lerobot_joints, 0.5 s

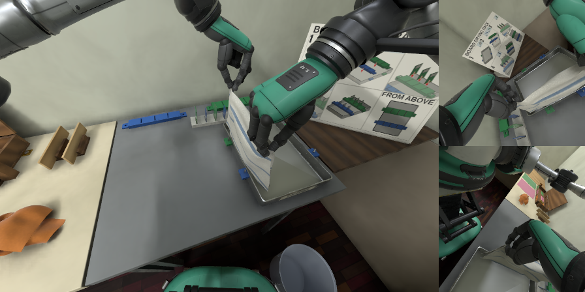R joints 91 50 -52 119 118 -88 -36, 388 -80 168, 0 1 -100, -32 95 1, 0, tips 18 39 123, 23 55 124, 4 45 125, -10 43 56, -22 42 51. L joints 118 27 -82 82 108 -68 -15, 578 -24 191, 0 0 -100, -33 94 0, 0, tips 13 -40 122, 25 -48 125, 5 -54 123, -10 -43 56, -22 -42 51. Torso joints 124. Base. Head 1 32. Camera 214 2 371, 65 2 -76, 2 -100 -1
{"right_j1.pos": 91.5, "right_j2.pos": 50.1, "right_j3.pos": -51.7, "right_j4.pos": 119.5, "right_j5.pos": 118.0, "right_j6.pos": -88.1, "right_j7.pos": -35.8, "right_grip.pos": 0, "right_thumb_x.pos": 18.0, "right_thumb_y.pos": 39.2, "right_thumb_z.pos": 122.7, "right_index_x.pos": 23.5, "right_index_y.pos": 54.8, "right_index_z.pos": 124.0, "right_middle_x.pos": 4.0, "right_middle_y.pos": 45.4, "right_middle_z.pos": 124.5, "right_ring_x.pos": -10.0, "right_ring_y.pos": 42.8, "right_ring_z.pos": 56.1, "right_little_x.pos": -21.7, "right_little_y.pos": 41.5, "right_little_z.pos": 51.2, "left_j1.pos": 118.5, "left_j2.pos": 27.3, "left_j3.pos": -82.5, "left_j4.pos": 82.3, "left_j5.pos": 107.7, "left_j6.pos": -68.2, "left_j7.pos": -14.6, "left_grip.pos": 0, "left_thumb_x.pos": 13.1, "left_thumb_y.pos": -40.2, "left_thumb_z.pos": 122.1, "left_index_x.pos": 24.7, "left_index_y.pos": -47.9, "left_index_z.pos": 124.8, "left_middle_x.pos": 5.5, "left_middle_y.pos": -54.2, "left_middle_z.pos": 122.6, "left_ring_x.pos": -10.3, "left_ring_y.pos": -42.6, "left_ring_z.pos": 55.9, "left_little_x.pos": -21.8, "left_little_y.pos": -41.6, "left_little_z.pos": 50.7, "t1.pos": 124.4, "forward.pos": 0.0, "left.pos": 0.0, "turn_left.pos": 0.0, "pan.pos": 1.4, "tilt.pos": 32.4}

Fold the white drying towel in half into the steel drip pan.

{"right_j1.pos": 89.5, "right_j2.pos": 51.8, "right_j3.pos": -51.7, "right_j4.pos": 120.5, "right_j5.pos": 117.0, "right_j6.pos": -87.3, "right_j7.pos": -37.6, "right_grip.pos": 0, "right_thumb_x.pos": 16.6, "right_thumb_y.pos": 49.5, "right_thumb_z.pos": 118.5, "right_index_x.pos": 22.4, "right_index_y.pos": 49.9, "right_index_z.pos": 122.1, "right_middle_x.pos": 4.7, "right_middle_y.pos": 39.0, "right_middle_z.pos": 120.3, "right_ring_x.pos": -10.1, "right_ring_y.pos": 43.0, "right_ring_z.pos": 55.9, "right_little_x.pos": -21.0, "right_little_y.pos": 40.7, "right_little_z.pos": 52.1, "left_j1.pos": 118.1, "left_j2.pos": 26.6, "left_j3.pos": -82.6, "left_j4.pos": 82.0, "left_j5.pos": 107.3, "left_j6.pos": -67.8, "left_j7.pos": -14.5, "left_grip.pos": 0, "left_thumb_x.pos": 16.6, "left_thumb_y.pos": -49.5, "left_thumb_z.pos": 118.8, "left_index_x.pos": 21.0, "left_index_y.pos": -38.9, "left_index_z.pos": 121.1, "left_middle_x.pos": 5.4, "left_middle_y.pos": -53.0, "left_middle_z.pos": 122.1, "left_ring_x.pos": -10.5, "left_ring_y.pos": -42.3, "left_ring_z.pos": 56.1, "left_little_x.pos": -21.3, "left_little_y.pos": -41.3, "left_little_z.pos": 50.9, "t1.pos": 124.4, "forward.pos": 0.0, "left.pos": 0.0, "turn_left.pos": 0.0, "pan.pos": 1.4, "tilt.pos": 32.4}
